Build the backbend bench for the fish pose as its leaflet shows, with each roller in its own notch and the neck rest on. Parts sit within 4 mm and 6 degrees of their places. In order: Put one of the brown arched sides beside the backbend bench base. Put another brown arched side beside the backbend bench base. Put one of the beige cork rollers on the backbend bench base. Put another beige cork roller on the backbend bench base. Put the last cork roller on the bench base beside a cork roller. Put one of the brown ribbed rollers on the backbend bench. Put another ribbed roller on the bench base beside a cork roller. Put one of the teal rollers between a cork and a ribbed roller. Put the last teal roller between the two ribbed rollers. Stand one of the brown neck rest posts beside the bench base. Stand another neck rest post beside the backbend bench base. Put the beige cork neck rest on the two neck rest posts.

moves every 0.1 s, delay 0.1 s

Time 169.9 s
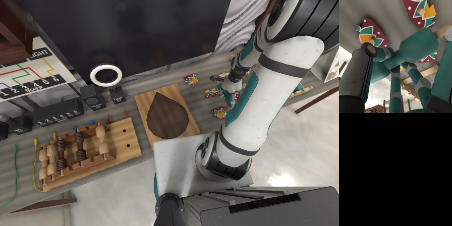C564 R575682366508600503593492535020t500481646i617462625m510514652r490514652l387463629e553537309

R448494486499500502500
R448494487
R448494487
R448494486
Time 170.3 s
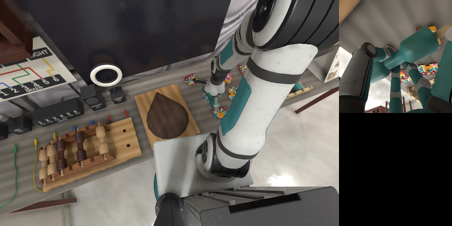C564 R549680359507600502594493535020t500481646i617462625m510514652r490514652l387463629e541532302

R448494486
R448493485500500502500
R448493484
R449494484499500502500
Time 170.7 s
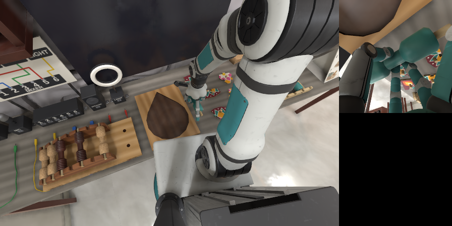C564 R529678354507600502594493535020t500481646i617462625m510514652r490514652l387463629e535531297

R449494483
R449494482499500502500
R449494481
R450493480500500502500
